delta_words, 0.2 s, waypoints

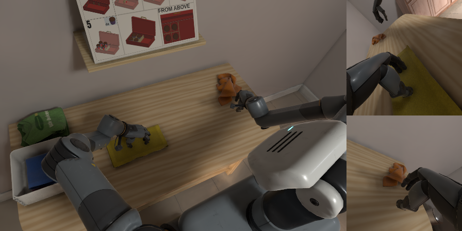R 415 876 717, 2 98 19, 15 -19 97, 40, tips 17 18 124, 26 75 125, 6 75 125, -15 75 121. L -70 965 520, 1 100 0, -90 1 -43, 55, tips 16 -11 123, 27 -82 125, 6 -83 124, -16 -83 121. Base. Camera 1757, 8 81 58, 100 -10 0

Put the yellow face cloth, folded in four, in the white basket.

R down 1 away 1 tipaway 0 close 1t500500500i500500500m500500500r500501500 L down 6 tipaway 0 close 12t501489500i500505500m500502500r501506500 B500500500
